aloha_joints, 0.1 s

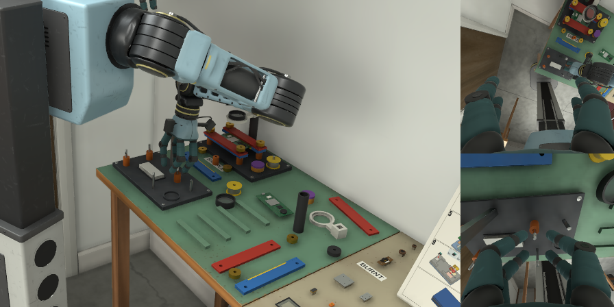R joints 58 40 -88 111 -109 80 7, 336 -98 66, -18 8 -98, -43 -90 1, 27, tips 18 -22 131, 19 21 131, -19 21 131, -19 -21 131. L joints 128 36 -97 104 -57 97 -22, 398 108 438, 0 0 -100, 0 -100 0, 112, tips 19 66 131, 19 -66 131, -19 -66 131, -19 66 131. Torso joints 756. Base. Camera -737 -825 759, 79 42 -45, 50 -86 8
[2.226, 0.637, -1.701, 1.821, -0.997, 1.698, -0.383, 1.00, 0.019, 0.066, 0.131, 0.019, -0.066, 0.131, -0.019, -0.066, 0.131, -0.019, 0.066, 0.131, 1.009, 0.707, -1.545, 1.940, -1.895, 1.398, 0.114, 0.24, 0.018, -0.022, 0.131, 0.019, 0.021, 0.131, -0.019, 0.021, 0.131, -0.019, -0.021, 0.131, 0.756, 0.000, 0.000, 0.000]

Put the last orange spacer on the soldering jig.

[2.226, 0.636, -1.701, 1.820, -0.998, 1.698, -0.383, 1.00, 0.019, 0.066, 0.131, 0.019, -0.066, 0.131, -0.019, -0.066, 0.131, -0.019, 0.066, 0.131, 1.067, 0.794, -1.491, 1.976, -1.858, 1.443, 0.140, 0.24, 0.018, -0.022, 0.131, 0.019, 0.021, 0.131, -0.019, 0.020, 0.131, -0.019, -0.022, 0.131, 0.756, 0.000, 0.000, 0.000]
